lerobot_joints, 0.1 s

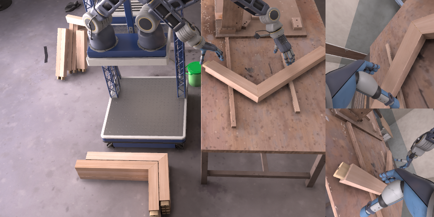R joints -59 40 12 98 -117 -12 74, 377 447 933, 18 11 -98, -32 95 5, 81, tips 13 -10 103, 18 89 104, 3 90 105, -11 90 102. L joints 77 50 -8 75 53 33 -93, 365 790 934, -13 18 -98, -86 -51 2, 81, tips 13 10 103, 18 -89 104, 3 -89 105, -11 -90 102. Torso joints 529. Camera 1668 393 2042, -65 -11 -75, -7 99 -8
{"right_j1.pos": -59.2, "right_j2.pos": 39.9, "right_j3.pos": 12.2, "right_j4.pos": 98.0, "right_j5.pos": -116.6, "right_j6.pos": -12.0, "right_j7.pos": 74.2, "right_grip.pos": 100, "right_thumb_x.pos": 12.5, "right_thumb_y.pos": -10.4, "right_thumb_z.pos": 103.3, "right_index_x.pos": 17.7, "right_index_y.pos": 89.0, "right_index_z.pos": 104.3, "right_middle_x.pos": 3.3, "right_middle_y.pos": 89.6, "right_middle_z.pos": 105.3, "right_ring_x.pos": -10.5, "right_ring_y.pos": 89.9, "right_ring_z.pos": 102.2, "left_j1.pos": 76.5, "left_j2.pos": 49.9, "left_j3.pos": -8.0, "left_j4.pos": 74.8, "left_j5.pos": 52.5, "left_j6.pos": 32.6, "left_j7.pos": -93.1, "left_grip.pos": 100, "left_thumb_x.pos": 12.6, "left_thumb_y.pos": 10.3, "left_thumb_z.pos": 103.3, "left_index_x.pos": 17.7, "left_index_y.pos": -89.0, "left_index_z.pos": 104.3, "left_middle_x.pos": 3.4, "left_middle_y.pos": -89.5, "left_middle_z.pos": 105.3, "left_ring_x.pos": -10.5, "left_ring_y.pos": -90.1, "left_ring_z.pos": 102.1, "t1.pos": 528.7}

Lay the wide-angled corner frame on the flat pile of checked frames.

{"right_j1.pos": -61.0, "right_j2.pos": 45.7, "right_j3.pos": 11.0, "right_j4.pos": 89.3, "right_j5.pos": -126.6, "right_j6.pos": -20.5, "right_j7.pos": 73.5, "right_grip.pos": 100, "right_thumb_x.pos": 12.5, "right_thumb_y.pos": -10.3, "right_thumb_z.pos": 103.3, "right_index_x.pos": 17.8, "right_index_y.pos": 89.0, "right_index_z.pos": 104.3, "right_middle_x.pos": 3.3, "right_middle_y.pos": 89.6, "right_middle_z.pos": 105.3, "right_ring_x.pos": -10.6, "right_ring_y.pos": 89.9, "right_ring_z.pos": 102.2, "left_j1.pos": 74.1, "left_j2.pos": 53.9, "left_j3.pos": -9.9, "left_j4.pos": 70.9, "left_j5.pos": 53.0, "left_j6.pos": 29.1, "left_j7.pos": -88.8, "left_grip.pos": 100, "left_thumb_x.pos": 12.6, "left_thumb_y.pos": 10.3, "left_thumb_z.pos": 103.3, "left_index_x.pos": 17.8, "left_index_y.pos": -89.0, "left_index_z.pos": 104.3, "left_middle_x.pos": 3.4, "left_middle_y.pos": -89.5, "left_middle_z.pos": 105.3, "left_ring_x.pos": -10.6, "left_ring_y.pos": -90.1, "left_ring_z.pos": 102.1, "t1.pos": 528.7}
